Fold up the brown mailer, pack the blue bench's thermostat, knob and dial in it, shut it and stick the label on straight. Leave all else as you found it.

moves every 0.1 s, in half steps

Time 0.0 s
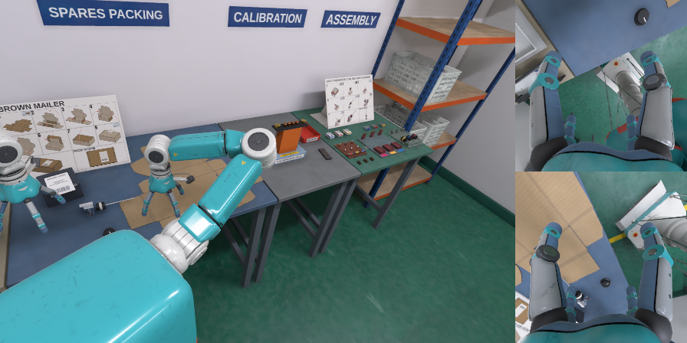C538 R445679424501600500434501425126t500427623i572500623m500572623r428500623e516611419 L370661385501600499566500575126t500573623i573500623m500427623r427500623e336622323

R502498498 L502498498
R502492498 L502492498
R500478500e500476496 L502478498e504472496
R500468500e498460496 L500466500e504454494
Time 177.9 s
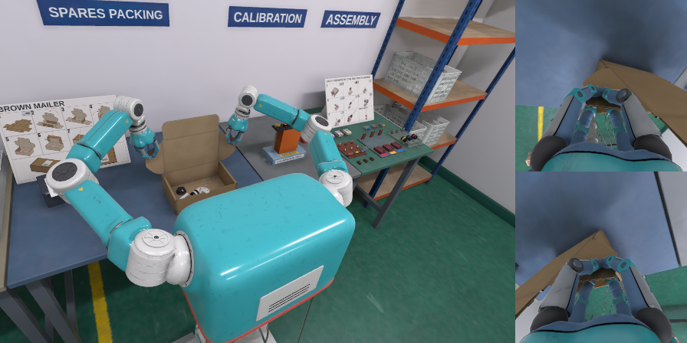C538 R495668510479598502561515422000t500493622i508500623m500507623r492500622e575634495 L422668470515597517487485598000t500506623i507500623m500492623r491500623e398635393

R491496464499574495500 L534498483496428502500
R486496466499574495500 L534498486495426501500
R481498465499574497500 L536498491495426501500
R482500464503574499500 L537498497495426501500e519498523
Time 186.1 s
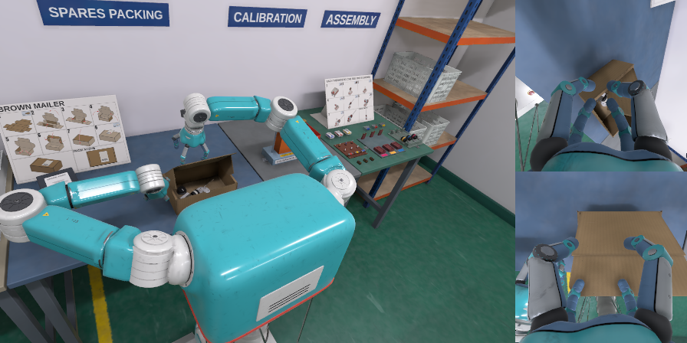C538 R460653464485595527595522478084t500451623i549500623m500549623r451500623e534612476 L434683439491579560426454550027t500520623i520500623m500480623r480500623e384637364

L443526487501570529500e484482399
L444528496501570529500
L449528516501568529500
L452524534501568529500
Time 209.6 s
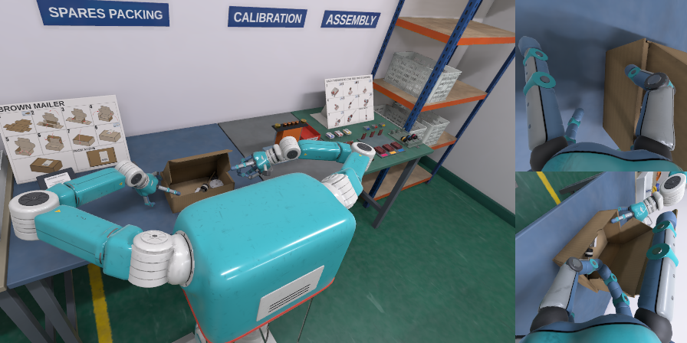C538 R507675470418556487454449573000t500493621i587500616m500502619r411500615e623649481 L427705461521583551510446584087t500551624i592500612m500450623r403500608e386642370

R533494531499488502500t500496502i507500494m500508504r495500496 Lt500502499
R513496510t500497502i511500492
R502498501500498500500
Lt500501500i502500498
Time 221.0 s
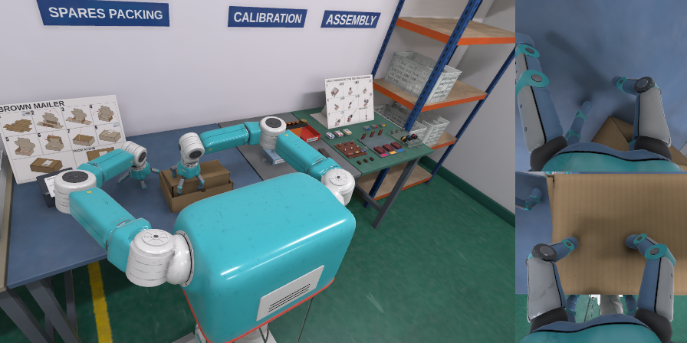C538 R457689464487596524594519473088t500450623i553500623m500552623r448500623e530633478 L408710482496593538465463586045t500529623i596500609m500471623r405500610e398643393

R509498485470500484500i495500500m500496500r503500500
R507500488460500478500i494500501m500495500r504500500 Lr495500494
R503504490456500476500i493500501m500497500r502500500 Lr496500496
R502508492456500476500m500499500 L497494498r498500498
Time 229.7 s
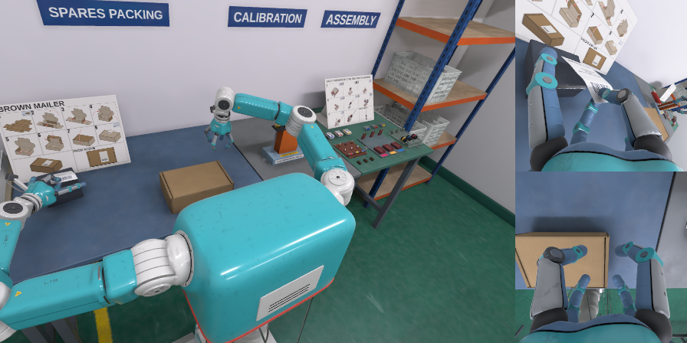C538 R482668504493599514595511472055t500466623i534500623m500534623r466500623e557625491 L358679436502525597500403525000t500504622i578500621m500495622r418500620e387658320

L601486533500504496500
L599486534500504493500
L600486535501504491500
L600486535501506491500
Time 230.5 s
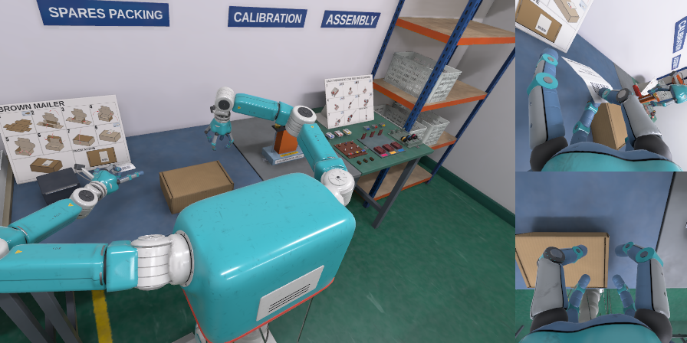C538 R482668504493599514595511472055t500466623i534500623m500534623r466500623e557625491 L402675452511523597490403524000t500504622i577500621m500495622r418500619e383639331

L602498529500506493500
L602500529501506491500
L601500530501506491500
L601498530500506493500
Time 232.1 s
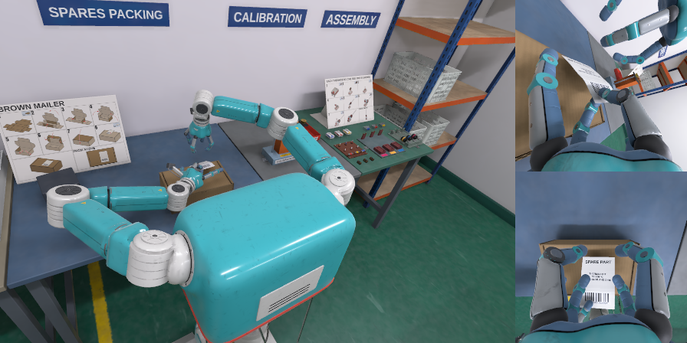C538 R462669498490598518595515472055t500466623i534500623m500534623r466500623e539625483 L468679470522521595481405525000t500504622i577500621m500495622r417500619e394651386

L501496498
hold
hold
R499522495498500499500 L498506499496500502500
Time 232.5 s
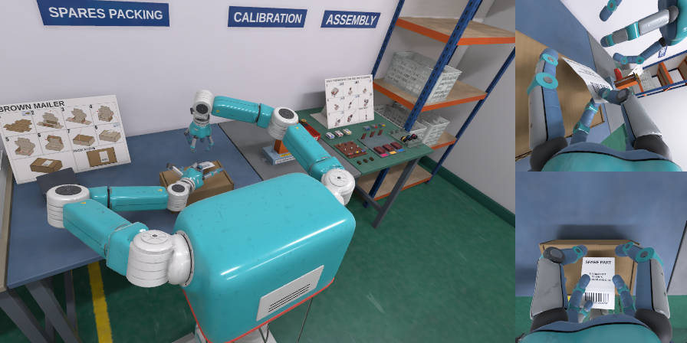C538 R462669498490598518595515472055t500466623i534500623m500534623r466500623e539625483 L468679470522521595481405525000t500504622i577500621m500495622r417500619e394650386

R496546491497500498500 L497516501491500504500t500491495i498500500m500509495
R493554491497500498500 L495520501490500505500
R493552491497500498500 L496516500491500507500
R495552490497500498500 L498508499
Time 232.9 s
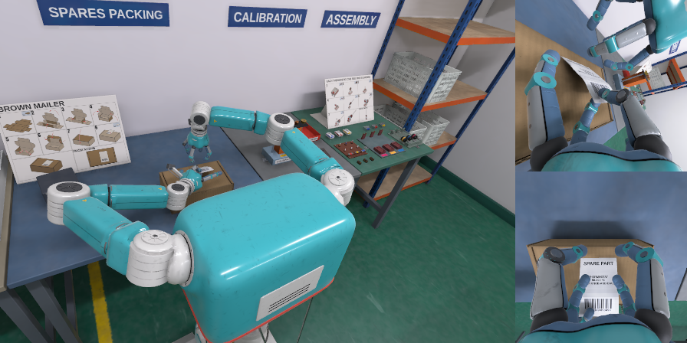C538 R461681496492599515595512472055t500466623i534500623m500534623r466500623e537631483 L467683471521528594485406531000t500504622i575500622m500495622r417500619e395649387

R496552491497500498500 L500504500497500501500
R497546493 L500510500493500496500
R499538497 L500514500491500495500
R501526498 L500510500493500496500
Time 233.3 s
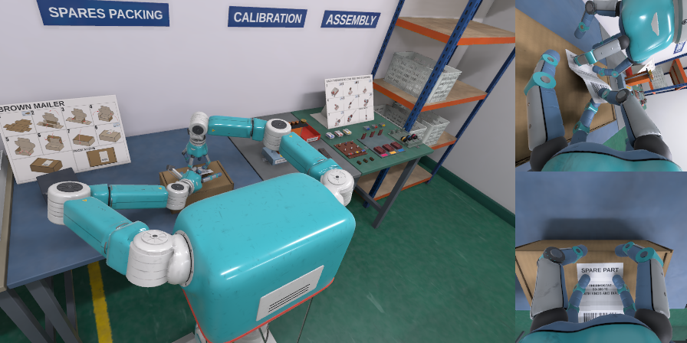C538 R460692495493599514595511472055t500466623i534500623m500534623r466500623e536637482 L467686471522532592482408536000t500504622i575500622m500495622r417500619e395649387

R501516498 Lt500494496m500508496
R501508498 L501496498t500498499m500503499r499500500
Rm500500501r499500501 Lt500501500m500499500
Lt500502500m500498500
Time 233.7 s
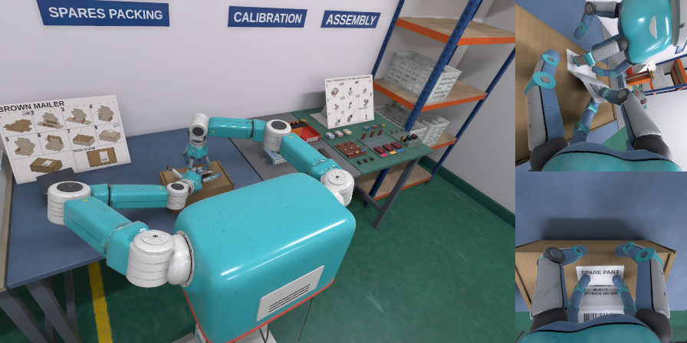C538 R460692495493599514595511472055t500466623i534500623m500534622r467500623e536637482 L467686471522532592482409537000t500505623i575500622m500494623r417500619e395648387

Rr498500501 Lt500503500m500496500
Lt500504500m500495500r501500501
Lt500510500i511500495m500488500r494500496
Lt500509500i513500493m500487500r491500494
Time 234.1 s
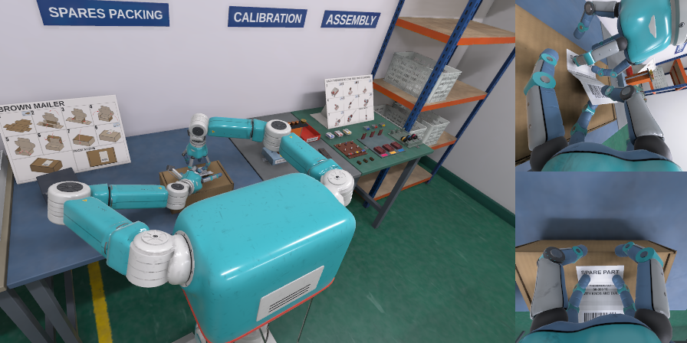C538 R460692495493599514595511472055t500466623i534500623m500534622r467500623e536637482 L467686471522532592482409536011t500512623i579500620m500487622r415500617e395648387

Rm500501502r497500501 Lt500507500i516500491m500488500r491500493
Li513500491m500491500r493500494
Lt500502501m500495501r494500495
Rr497500501 Li506500495
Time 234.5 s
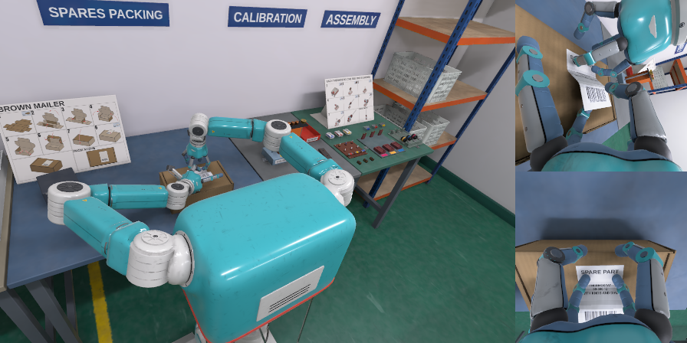C538 R461692495493599514595511472055t500466623i534500623m500534623r466500623e536637482 L467686471522532592482409536025t500516623i593500611m500478622r410500614e395648387

Lm500500501
Rr496500501 Lm500501501
R500506500t500498500i502500500m500504501r494500501 Lm500503501r497500497
R501496498m500505501 Lm500503500r497500497
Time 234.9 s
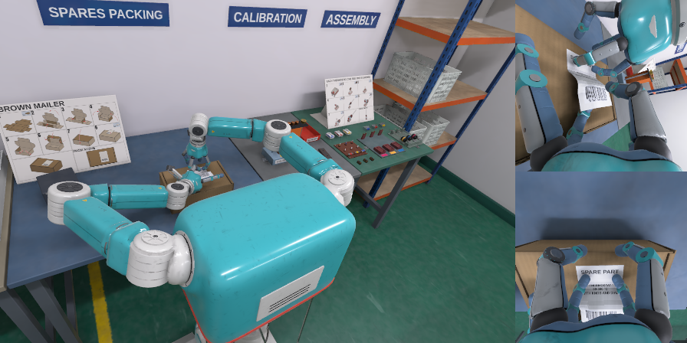C538 R461692495493599514595510472055t500465623i535500623m500534623r466500623e536637482 L467686471522532592482409536026t500517624i596500609m500478624r406500611e395648387

R503484495r493500501 Lm500504500r497500497
R512474479m500505501
R519472465m500501500r500500499 Lm500503500
R516494470497500498500m500499499r503500499
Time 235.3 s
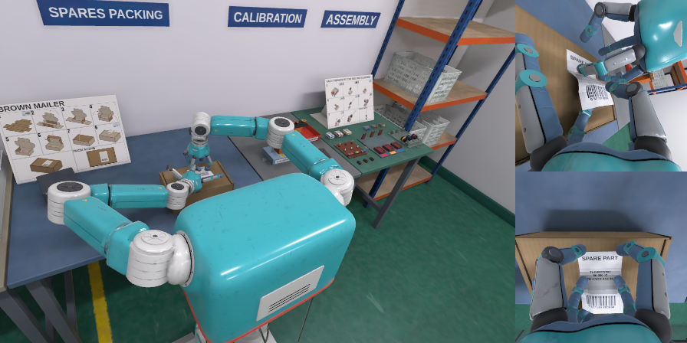C538 R463688490493599514595511472061t500464623i536500623m500538624r461500623e538635484 L467686471522532592482409536022t500517624i596500609m500482624r407500611e395648387

R509518485493500496500m500498499 Lm500502499
R503526495492500498500
R502526497
R501518498498500499500r499500501
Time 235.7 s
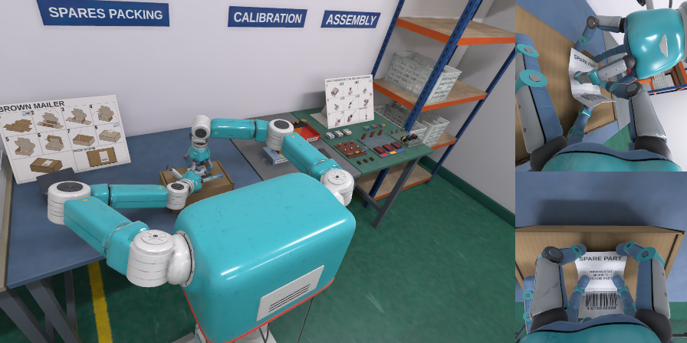C538 R464692489494599509595508471057t500464623i536500623m500535622r465500622e539637484 L467686471521533592482409537026t500518624i596500609m500478625r407500611e395648387

R501514498
Rm500503501
Lm500507498
L505496496500502500500m500507497
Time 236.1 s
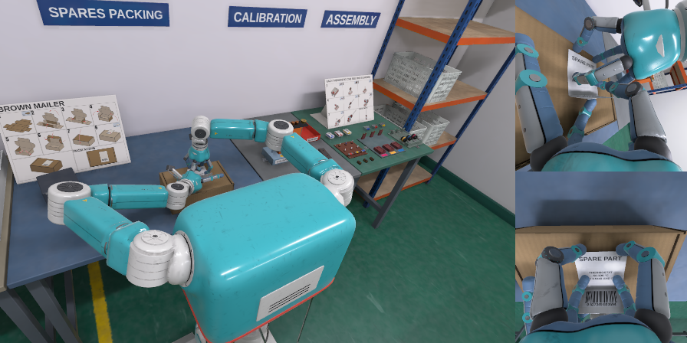C538 R464693488495599509596507471058t500464623i536500623m500535622r465500623e538638484 L467686471522532592482409536022t500518624i596500609m500482623r407500611e395649387

Rm500504501r498500501 Lm500503499
Rm500504502r498500502 L499496497t500502500m500498500
Rr497500502 L497488486
L493478473
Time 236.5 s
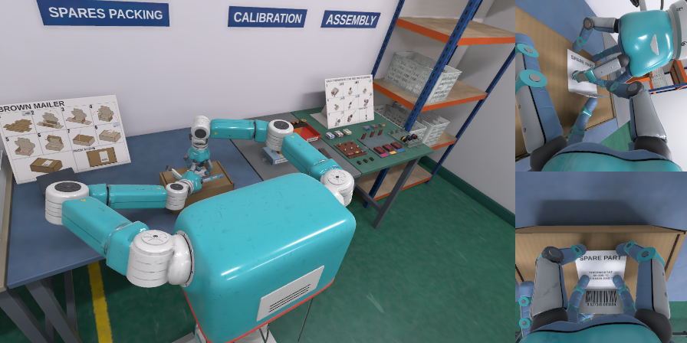C538 R464692488495599509596507471058t500464623i536500623m500535623r465500623e538638484 L467685469522532592482409537024t500519624i596500609m500482623r406500611e394648386

Rm500505502 L490470462
L485468456498500499500m500499500
Rr496500501 L458470449484498492500
R502508501t500498500i502500500m500508501r494500501 L430472442466496482500
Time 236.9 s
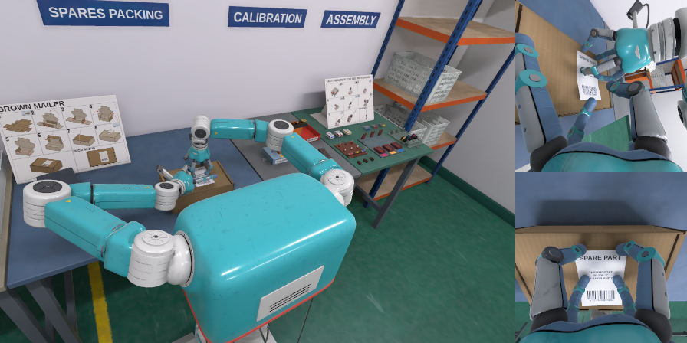C538 R464692488495600508596507471058t500464623i536500623m500535623r465500623e538638484 L460679458522539589478413544025t500519624i596500609m500481623r406500611e389640378

R503494499m500509501r493500501 L417472436460496478500
R507480492 L419474437461498479500
R513476478498498499500 L431474447467498480500
R520482463495498497500m500498499r501500499 L445478455473496483500
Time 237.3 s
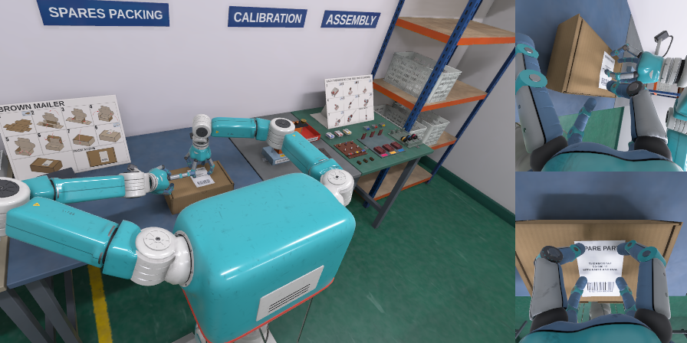C538 R466689485496600508596506472068t500462623i538500623m500543624r458500624e539636484 L443674445528558577464432564025t500519624i596500609m500481623r406500611e385619354

R523490458493500496500m500496499r503500499 L451482461473496486500
R518502466493500496500 L466486475483498490500
R512516477493500496500 L487490490
R507524488493500496500
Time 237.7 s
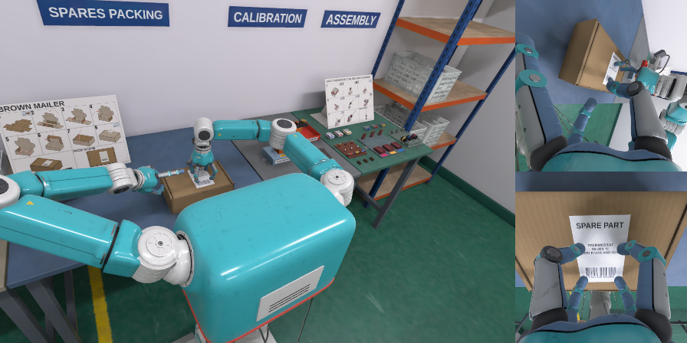C538 R469692479499600502596502472064t500462623i538500623m500539623r461500623e541637485 L437672441531563571459441570025t500519624i596500609m500481623r406500611e388608345

R502526497m500499500
R501516498
R501510498
hold
Ri500500501
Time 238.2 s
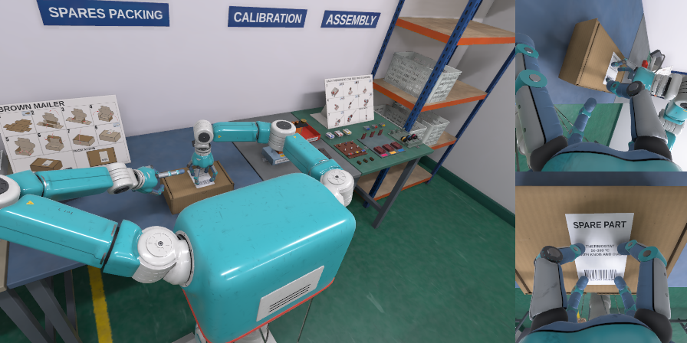C538 R469693478499600501596501472064t500462623i538500623m500539623r462500623e541639485 L437672441531563571460441570025t500519624i596500609m500481623r406500611e388608346

Rt500498500i502500501m500501501r498500501
R502480501t500489500i512500501m500510501r488500500
R503438502t500485500i519500500m500517500r481500500
R507404504i515500500m500514500r485500500
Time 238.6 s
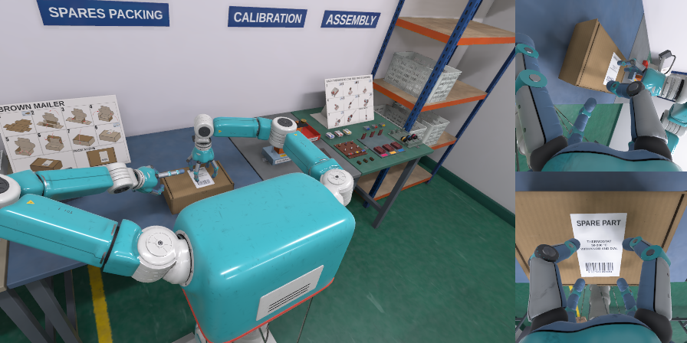C538 R470685479500600501596501472085t500451623i550500624m500549624r450500623e541636485 L437672441531563571460441570025t500519624i596500609m500481623r406500611e388608346

R513398506i507500500m500507500r493500500
R515402509t500498500i501500500m500502500
R516406512i499500500r501500500
R514434508
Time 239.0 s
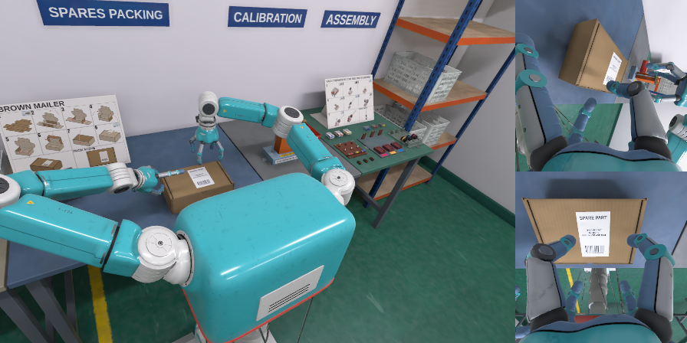C538 R473665481499600501596501472093t500447623i554500623m500553624r446500623e544624485 L437672441531563571460441570025t500519624i596500609m500481623r406500611e388608346

R508468502
hold
hold
hold
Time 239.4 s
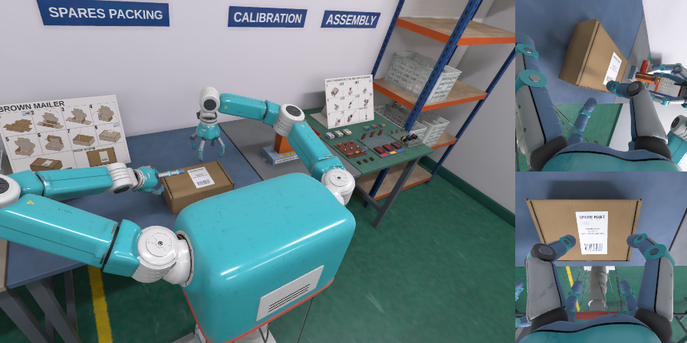C538 R473663482499600501596501472093t500447623i554500623m500553624r446500623e544622485 L437672441531563571460441570025t500519624i596500609m500481623r406500611e388608346

hold
hold
hold
hold
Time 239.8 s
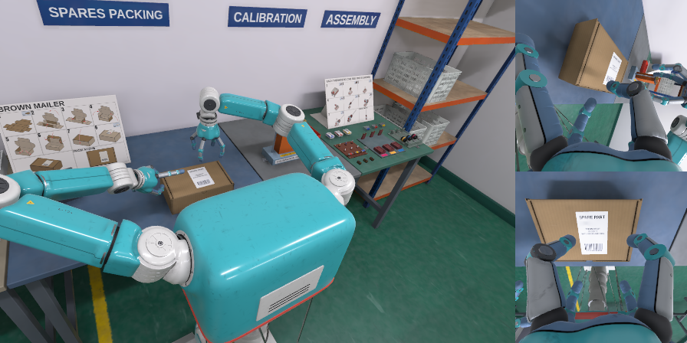C538 R473663482499600501596501472093t500447623i554500623m500553624r446500623e544622485 L437672441531563571460441570025t500519624i596500609m500481623r406500611e388608346

hold
hold
hold
hold
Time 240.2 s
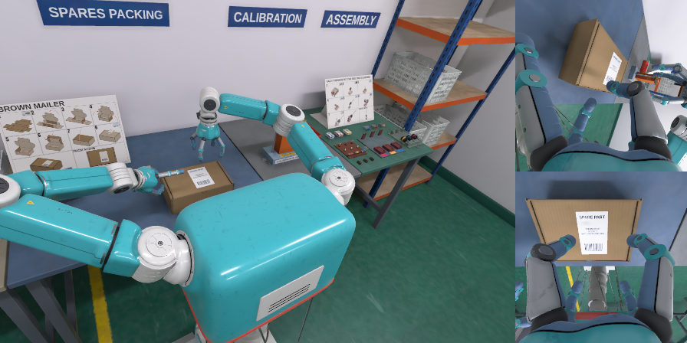C538 R473663482499600501596501472093t500447623i554500623m500553624r446500623e544622485 L437672441531563571460441570025t500519624i596500609m500481623r406500611e388608346

done
